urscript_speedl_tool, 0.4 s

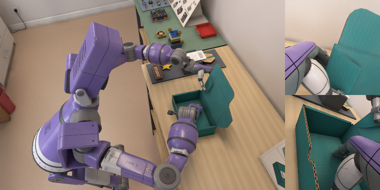R 146 1023 664, 2 100 2, 47 -3 88, 96, tips 15 -12 123, 21 104 125, 4 106 124, -13 107 122. L 255 906 773, 28 57 -77, -94 0 -33, 55, tips 16 -12 124, 21 -81 125, 4 -81 125, -13 -82 122. Base. Camera 1898, -8 77 63, 100 10 0

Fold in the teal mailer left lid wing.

speedl(in_tool([0.000, 0.000, 0.000, 0.00, 0.00, 0.00]), a=5) # right
rq_move(0) # right
set_thumb([0.000, 0.000, 0.000]) # right
set_index([0.000, 0.000, 0.000]) # right
set_middle([0.000, 0.000, 0.000]) # right
set_ring([0.000, 0.000, 0.000]) # right
speedl(in_tool([-0.017, 0.056, -0.029, 0.00, 0.00, 0.00]), a=5) # left
rq_move(128) # left
set_thumb([-0.004, -0.002, 0.002]) # left
set_index([0.000, 0.000, 0.000]) # left
set_middle([0.000, 0.000, 0.000]) # left
set_ring([0.000, 0.000, 0.000]) # left
set_base([0.000, 0.000, 0.000])
